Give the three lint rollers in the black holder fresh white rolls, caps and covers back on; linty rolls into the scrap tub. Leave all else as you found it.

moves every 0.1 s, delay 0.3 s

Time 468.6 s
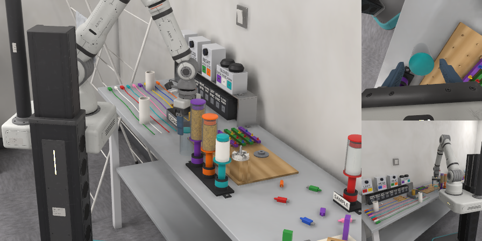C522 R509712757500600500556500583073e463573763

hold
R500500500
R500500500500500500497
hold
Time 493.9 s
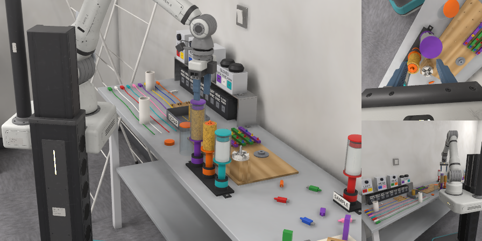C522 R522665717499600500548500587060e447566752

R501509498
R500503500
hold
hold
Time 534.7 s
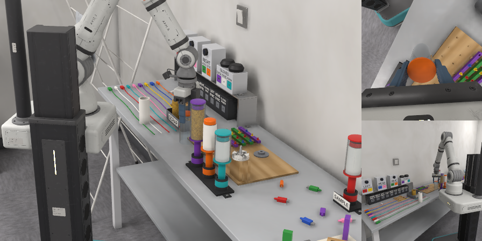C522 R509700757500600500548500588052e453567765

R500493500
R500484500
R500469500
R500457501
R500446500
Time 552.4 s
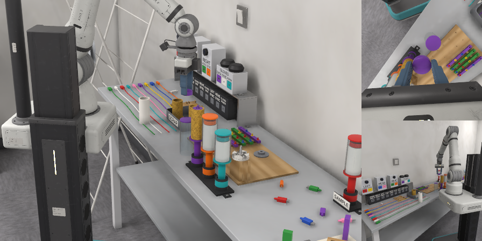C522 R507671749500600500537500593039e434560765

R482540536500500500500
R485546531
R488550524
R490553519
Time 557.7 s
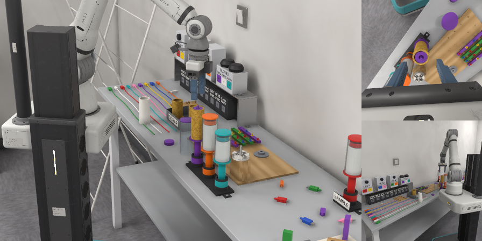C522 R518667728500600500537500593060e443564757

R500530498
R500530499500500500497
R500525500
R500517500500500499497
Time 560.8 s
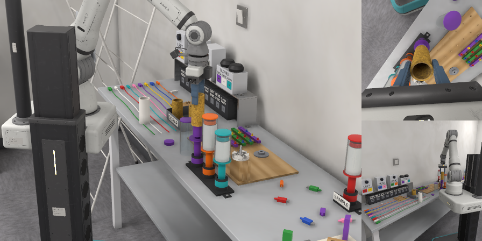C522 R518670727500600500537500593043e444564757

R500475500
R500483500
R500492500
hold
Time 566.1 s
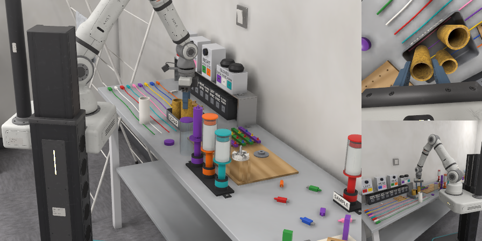C522 R508710820500600500516500599043e461575797

hold
hold
R500494500
R500486500500500500503
R498476500500499500500
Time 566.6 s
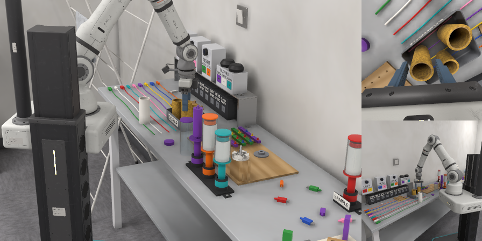C522 R508712820500600500516500599057e462576797

R494470502500497500500
R480471506500493500500
R466477511500491500500
R454485514500489500500
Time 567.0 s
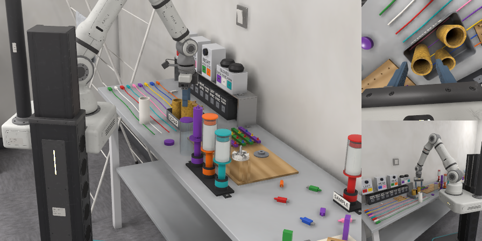C522 R508707820500600500516500599058e459573796

R448491516500488500500
R446496516500487501500
R446498516500488501500
R450498515500489501500
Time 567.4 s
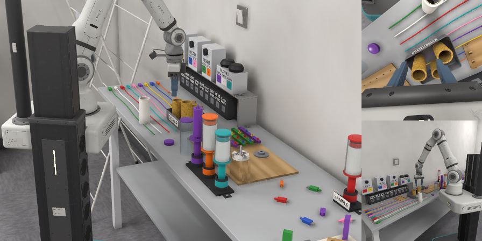C522 R494697824501600500502500600060e446566794

R455498513500490500500
R467499509500492500500
R479500506500495501500
R491500503
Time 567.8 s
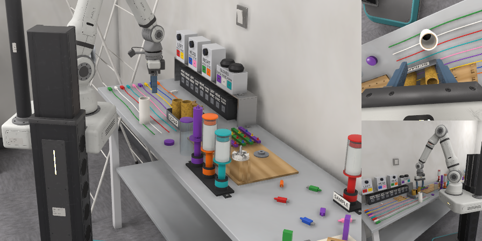C522 R473696830500600500486500599060e434562794

hold
R500500500501500500500
hold
hold
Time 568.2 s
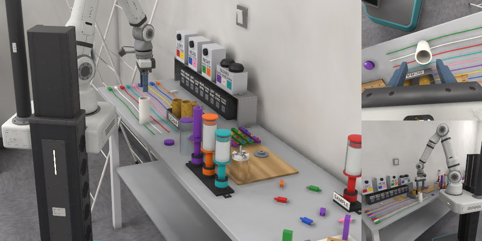C522 R465696832500600499480501598060e429561794

hold
R500505501
R499512502500500500497
R499524503
R500531502
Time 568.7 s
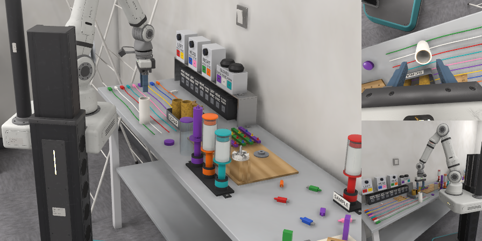C522 R465696833500600500479500598060e429561794

R500531501500500500497
R500525500
R499518500500500500497
R500511500
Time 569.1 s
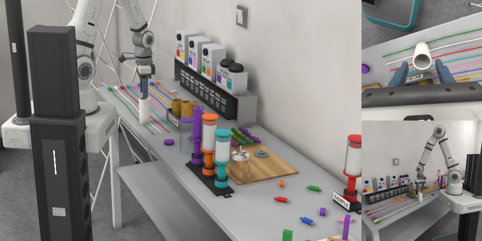C522 R465702833500600500480500598057e435564800

R500505500500500500497
hold
R500500500500500500497
hold
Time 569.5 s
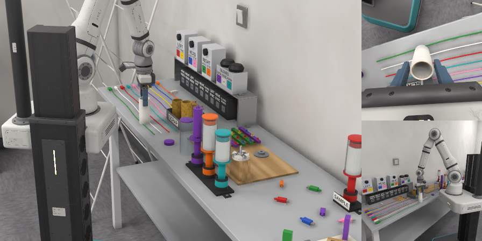C522 R465712834500600500479500598051e440568806

R500500500500500500497
hold
hold
hold
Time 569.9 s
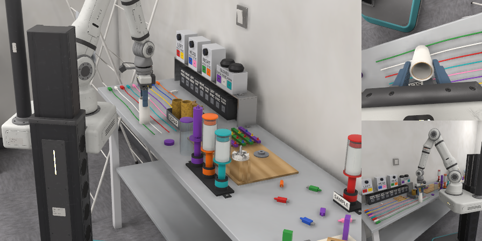C522 R465713834500600500480500598045e441568807

hold
R500494500
R500488500
R500478500
R500472500
R501473500
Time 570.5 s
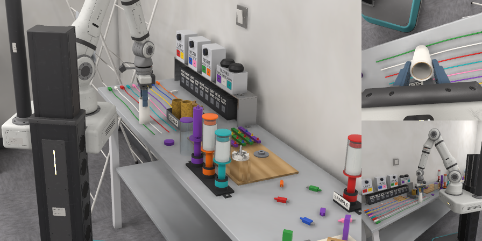C522 R465712834500600500480500598043e440568806

R500481500
R500491500
hold
R500500500
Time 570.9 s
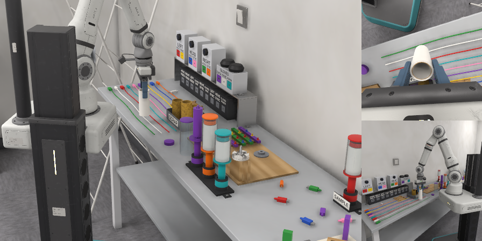C522 R465702833500600500480500598043e433563799

hold
hold
R500494500500501500500
R501486498
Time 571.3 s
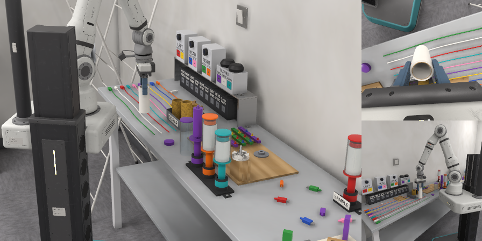C522 R465700833500600500480500598043e432563797

R505474491500503500500
R510465482500505500500
R516463471500506500500
R520467462500507500500
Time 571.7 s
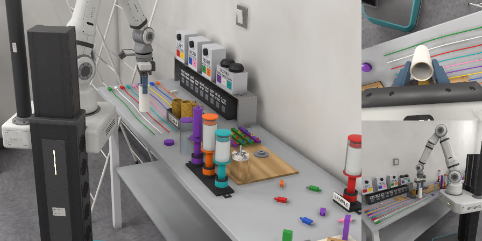C522 R465698833500600500480500598043e430562796

R524474456500507500500
R526478453500507500500
R526480452499507499500
R526481451499507499500
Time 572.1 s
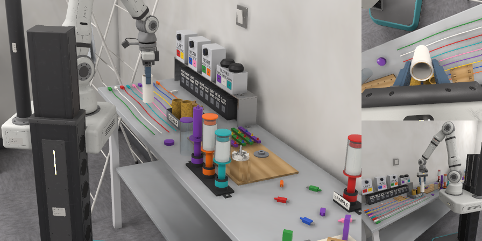C522 R471684823500600500488500599043e422558783

R526481451499507500500
R527481451500507500500
R527481451499507500500
R526481451499507500500
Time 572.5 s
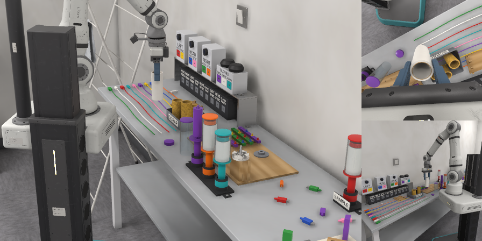C522 R481676804500600500498500600043e416557776

R527482451499507500500
R528482451499507499500
R527482450499507499500
R526481451499507500500
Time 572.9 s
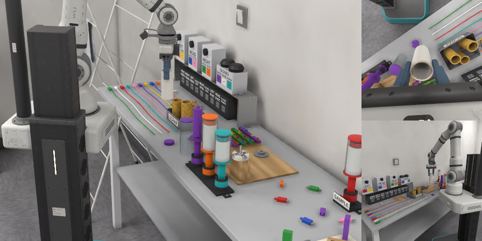C522 R492668785499600500508500600043e416557773

R527481451500507500500
R528481451500507500500
R527482450499507500500
R527482450499507500500
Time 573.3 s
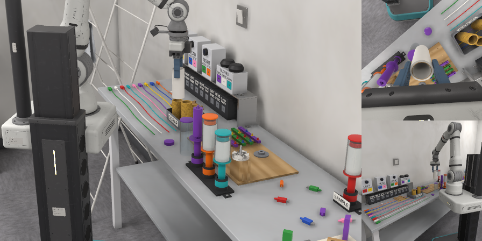C522 R502660765500600500517500598043e421557771

R527483451499507500500
R527485451500507500500
R524492455499506500500
R521499461499505499500
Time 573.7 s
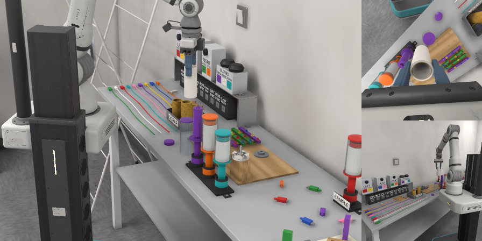C522 R513653746500600500527500596043e430559766

R513507475499504499500
R507511488
R502508497500501500500
hold
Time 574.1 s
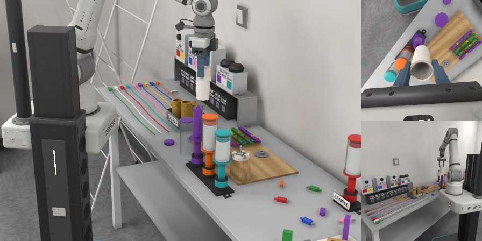C522 R523649728500600500535500594043e440562759

R500500500
hold
hold
R495501503
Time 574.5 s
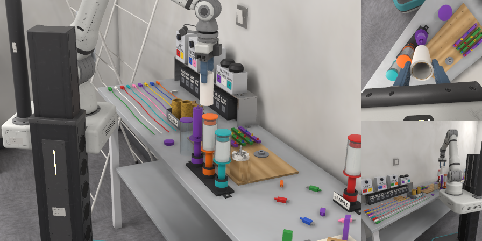C522 R525652724500600500537500593043e443564757

R490501505
R485502508
R484503508
R488506506
R493508503
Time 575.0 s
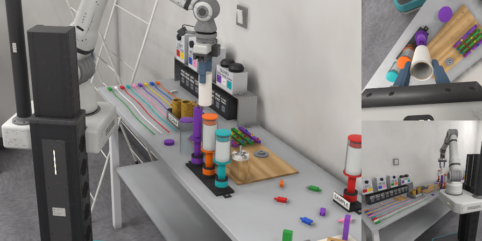C522 R523652725500600500537500593043e442563758

R497509501
R499509500
R500508500
R500507500
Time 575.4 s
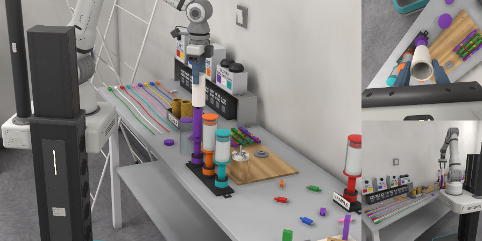C522 R518655728500600500537500593043e438562759

R500504500
hold
hold
R500504500
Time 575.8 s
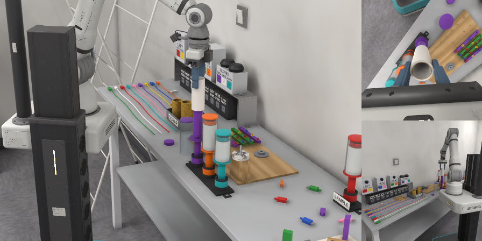C522 R518658728500600500537500593043e439562759

R500510501
R500518501
R500524500
R500527500
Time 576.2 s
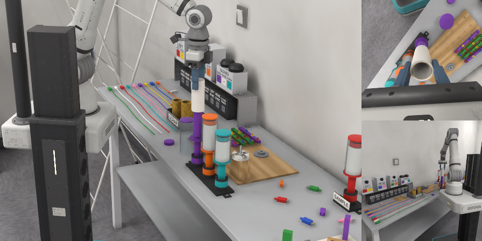C522 R518659728500600500537500593043e439562759

R500528500
R499527500
R500527500
R500525500
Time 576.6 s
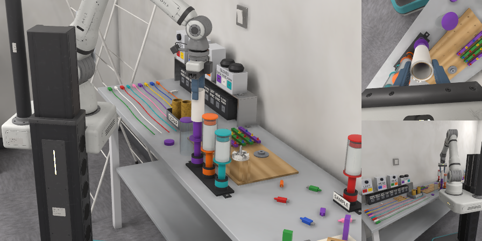C522 R518669728500600500537500593043e443564757

R500522500
R500517500
R499512500500501500515
hold
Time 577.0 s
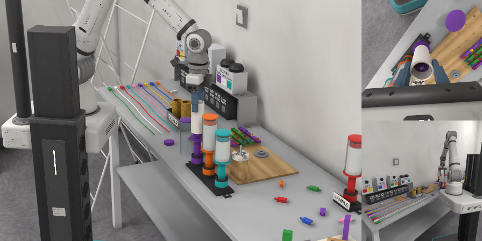C522 R518680728500600500537500593042e448566755

R500501500
hold
hold
hold
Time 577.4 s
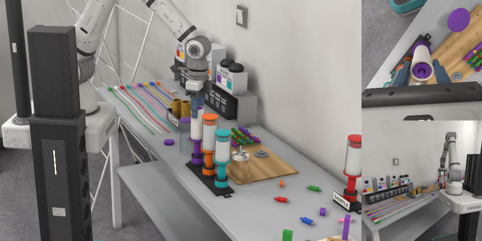C522 R518684728500600500538500593050e450567754

hold
hold
hold
hold
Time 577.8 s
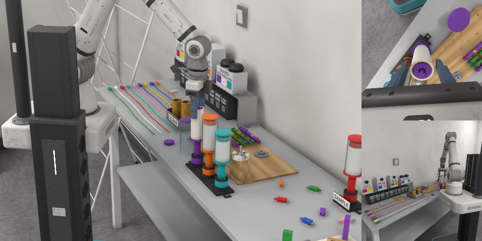C522 R518684728500600500538500593057e450567754

hold
hold
hold
R500493500
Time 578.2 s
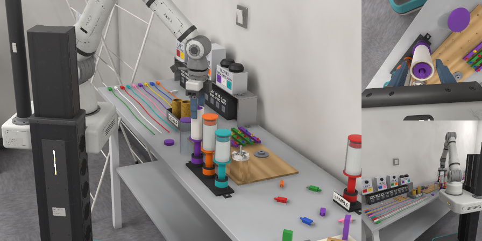C522 R518684728500600500538500593057e450567754

R500485501500500500503
R500472502
R498465505
R493469513
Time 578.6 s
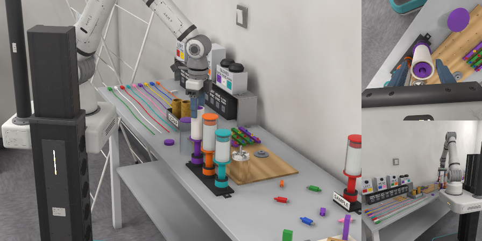C522 R518682728500600500538500593057e450567754

R488482524
R483501536
R480517543
R478529545
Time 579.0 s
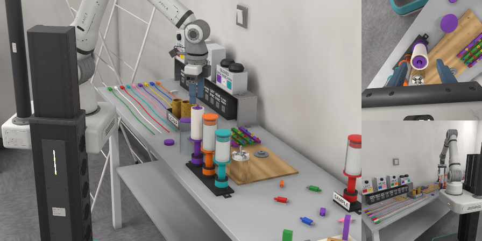C522 R516670731500600500538500593060e443564758

R479534544
R480536542
R480538541500500500500
R480540540
